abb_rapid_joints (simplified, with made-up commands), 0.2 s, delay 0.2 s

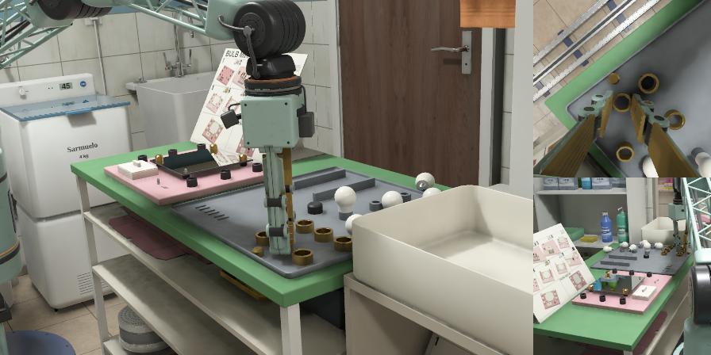R joints 70 66 40 0 74 -26, 390 -1016 34, 0 0 -100, 70 71 0, 33. Torso joints 51. Base. Camera -164 -1891 430, 50 82 -27, 84 -53 -7
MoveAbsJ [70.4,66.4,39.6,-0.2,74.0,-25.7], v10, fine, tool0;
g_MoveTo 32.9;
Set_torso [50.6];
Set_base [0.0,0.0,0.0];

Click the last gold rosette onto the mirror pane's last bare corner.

MoveAbsJ [70.3,66.1,38.2,-0.1,75.7,-25.6], v30, fine, tool0;
g_MoveTo 24.8;
Set_base [0.0,-0.1,0.0];
